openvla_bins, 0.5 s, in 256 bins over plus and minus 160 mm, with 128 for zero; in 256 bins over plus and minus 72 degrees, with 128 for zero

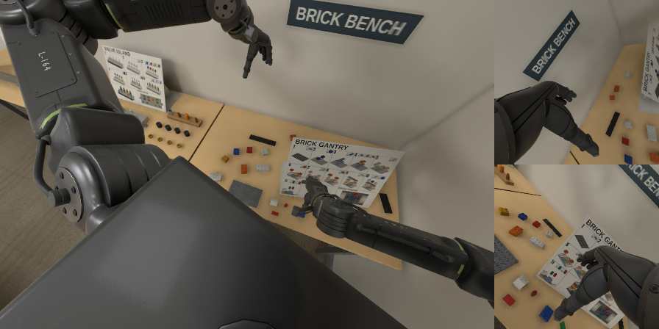R 201 107 579, -3 42 91, 17 -89 42, 81, tips 13 -10 103, 18 89 104, 3 90 105, -11 90 102, -24 88 86. L 31 -287 488, 0 48 88, -74 59 -33, 81, tips 13 10 103, 18 -89 104, 3 -90 105, -11 -90 102, -24 -88 86. Base. Camera 1568, 0 -48 -88

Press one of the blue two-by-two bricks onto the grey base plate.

150 131 123 125 132 133 255 128 128 128 128 128 128 128 128 128 128 128 128 128 128 128 128 128 128 128 128 128 255 128 128 128 128 128 128 128 128 128 128 128 128 128 128 128 128 128 128
